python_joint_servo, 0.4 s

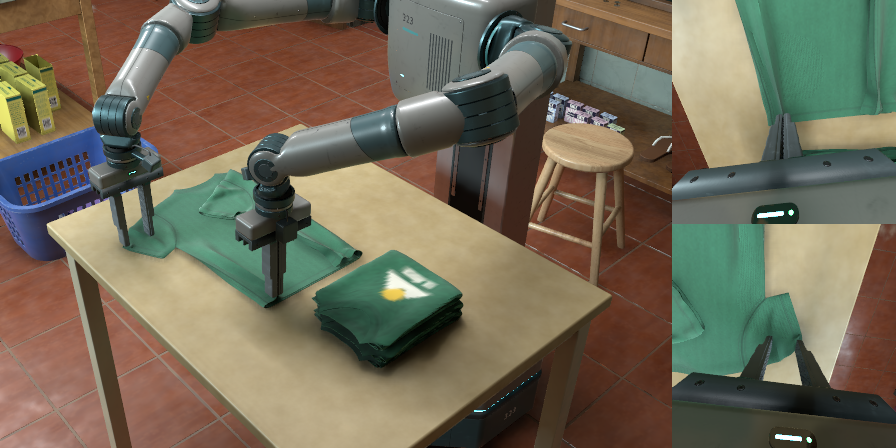R joints 96 15 -114 56 -72 75 -54, 775 -143 17, 0 0 -100, 100 2 0, 43. L joints 105 28 -120 90 -79 66 -32, 673 178 28, 5 0 -100, -100 -3 -5, 2. Torso joints 591. Base. Camera 1310 1101 936, -53 -63 -57, -77 64 1
right.servo_j([1.676, 0.256, -1.989, 0.977, -1.263, 1.307, -0.937])
right.gripper.move(0.043)
left.servo_j([1.828, 0.497, -2.091, 1.573, -1.376, 1.156, -0.552])
left.gripper.move(0.002)
torso.move(0.591)
base.move(0.000, 0.000, 0.000)

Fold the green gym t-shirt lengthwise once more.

right.servo_j([1.666, 0.252, -1.989, 0.965, -1.266, 1.302, -0.942])
left.servo_j([1.827, 0.496, -2.091, 1.571, -1.375, 1.156, -0.553])
left.gripper.move(0.000)
